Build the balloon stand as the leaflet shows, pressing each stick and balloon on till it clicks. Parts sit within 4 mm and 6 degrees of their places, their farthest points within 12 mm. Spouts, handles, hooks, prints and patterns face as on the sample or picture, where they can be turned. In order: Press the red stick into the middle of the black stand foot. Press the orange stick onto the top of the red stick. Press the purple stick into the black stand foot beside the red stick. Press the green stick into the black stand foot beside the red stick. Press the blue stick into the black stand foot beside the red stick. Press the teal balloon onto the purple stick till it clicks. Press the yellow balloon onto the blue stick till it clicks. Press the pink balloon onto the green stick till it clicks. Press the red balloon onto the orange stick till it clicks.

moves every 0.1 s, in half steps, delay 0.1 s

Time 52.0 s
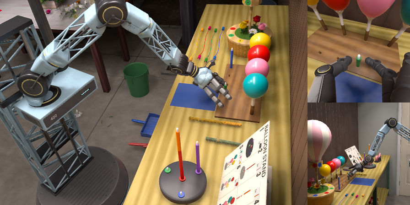C541 R562760560580561497497500400036t500469676i530625657m500528678r470625657e446623532

Rt500505500m500495500
Rt500505500m500495500
Rt500505500m500495500
Rt500505500m500495500
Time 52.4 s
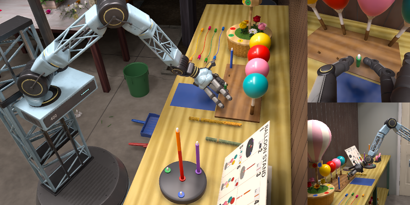C541 R562760560580560497497500400025t500474676i530625657m500522678r470625657e446624532

Rt500505500m500495500
Rt500505500m500495500
Rt500505500m500495500
Rt500505500m500495500
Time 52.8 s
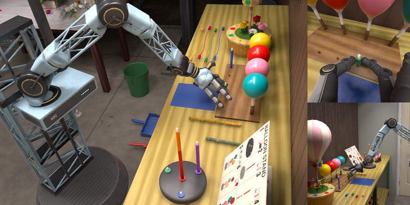C541 R562760560580560497497500400013t500480676i530625657m500517678r470625657e446624532

Rt500504498i500499500m500492497r500499501
Rt500515493i500496504m500476488r500494505
Rt500525487i500493506m500462477r500493506
Rt500527486i500492506m500458474r500492506
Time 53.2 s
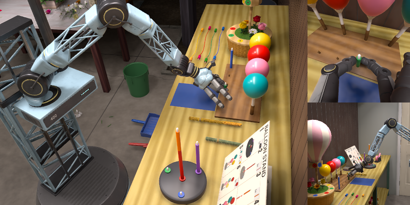C541 R562760560580560497497500400008t500482675i530623658m500514678r470623658e446624532

Rt500527486i500492506r500492506
Ri500492506r500492506
R500498500i500492505r500492505
R500484500i500492505r500492505
